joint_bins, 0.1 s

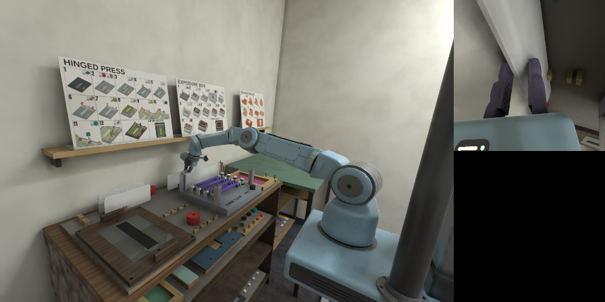R joints 13 76 24 33 -42 62 -105, 845 -86 879, 35 0 -94, -94 1 -35, 20. Torso joints 541. Base. Camera 61 704 1254, 54 -81 -21, -82 -57 6

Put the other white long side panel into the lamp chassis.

128 128 128 128 128 128 128 0 128 128 128 128
